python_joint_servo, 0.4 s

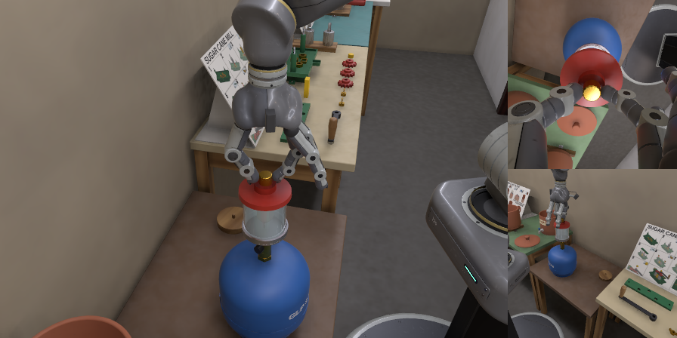R joints 4 4 -10 115 -19 71 149, 475 -102 418, 0 0 -100, -100 6 0, 22, tips 0 -24 176, 30 95 176, 0 21 178, -30 95 176. Torso joints 702. Base. Camera 569 497 865, -10 -80 -59, -99 12 -1
arm.servo_j([0.068, 0.067, -0.181, 2.014, -0.330, 1.247, 2.601])
arm.gripper.move(0.022)
arm.move_thumb(0.000, -0.024, 0.176)
arm.move_index(0.030, 0.095, 0.176)
arm.move_middle(0.000, 0.021, 0.178)
arm.move_ring(-0.030, 0.095, 0.176)
torso.move(0.702)
base.move(0.000, 0.000, 0.000)

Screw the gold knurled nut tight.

arm.servo_j([0.079, 0.066, -0.169, 2.016, -0.331, 1.247, 2.286])
arm.gripper.move(0.033)
arm.move_thumb(0.000, -0.030, 0.176)
arm.move_index(0.030, 0.107, 0.170)
arm.move_middle(0.000, 0.026, 0.178)
arm.move_ring(-0.030, 0.108, 0.169)
